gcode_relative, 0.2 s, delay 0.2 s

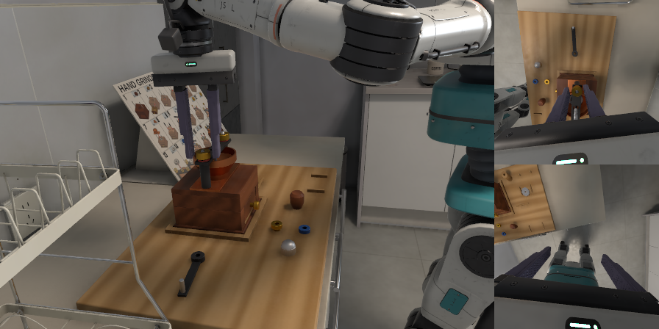R 305 7 347, 0 0 -100, 0 -100 0, 128. L 408 534 185, 0 0 -100, 85 53 0, 35. Base. Camera -36 998 415, 56 -74 -38, -81 -58 -5

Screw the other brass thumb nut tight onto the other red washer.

T2 G91 G1 X0.4 Y0.1 Z0.4 A0.1 B0.0 C23.3 S35.0
